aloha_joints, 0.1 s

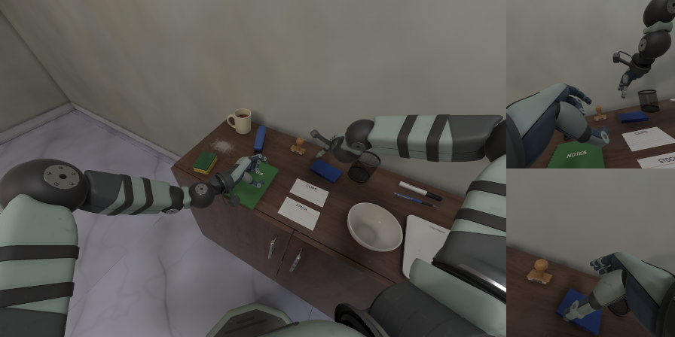R joints 136 51 27 110 49 35 25, 564 -396 915, 48 12 -87, 49 -86 15, 81, tips 12 -10 103, 18 88 105, 3 89 105, -11 90 102. L joints 107 7 33 98 -46 22 -38, 497 -146 931, -1 -83 -55, -74 38 -56, 33, tips 13 -8 101, 13 -71 101, 5 -36 61, -8 -34 55. Torso joints 665. Camera 130 -21 1395, 63 -16 -76, -24 -97 0
[1.861, 0.121, 0.569, 1.707, -0.797, 0.383, -0.669, 0.41, 0.013, -0.008, 0.101, 0.013, -0.071, 0.101, 0.005, -0.036, 0.061, -0.008, -0.034, 0.055, 2.373, 0.895, 0.473, 1.921, 0.854, 0.606, 0.429, 1.00, 0.012, -0.010, 0.103, 0.018, 0.088, 0.105, 0.003, 0.089, 0.105, -0.011, 0.090, 0.102, 0.665]

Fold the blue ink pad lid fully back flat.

[1.783, -0.012, 0.562, 1.574, -0.813, 0.443, -0.827, 0.51, 0.011, -0.002, 0.099, 0.013, -0.077, 0.099, 0.005, -0.036, 0.062, -0.008, -0.034, 0.056, 2.433, 0.948, 0.411, 1.916, 0.833, 0.479, 0.210, 1.00, 0.013, -0.010, 0.104, 0.018, 0.090, 0.104, 0.004, 0.090, 0.105, -0.011, 0.090, 0.102, 0.665]
